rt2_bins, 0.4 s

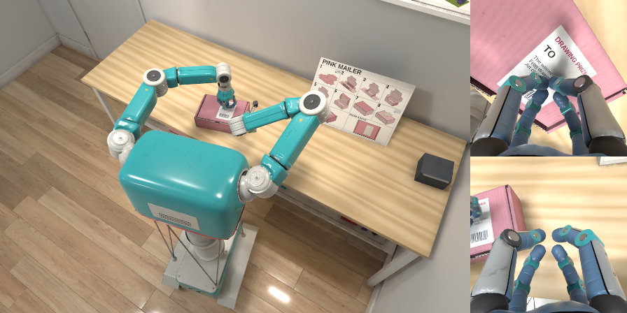R 409 -136 175, 70 -6 -71, -62 -53 -58, 15, tips 0 -14 123, 15 0 123, 0 15 123, -14 0 123. L 521 34 98, 0 0 -100, 100 9 0, 5, tips 0 8 122, 8 0 121, 0 -10 120, -17 0 121. Base. Camera -454 -404 1322, 49 21 -84, 32 -95 -5

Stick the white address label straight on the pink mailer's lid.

0 128 128 128 128 128 128 223 128 128 128 128 128 128 128 128 128 128 128 128 125 128 115 128 127 125 255 128 124 125 121 128 123 128 137 123 138 128 124 128 128 128
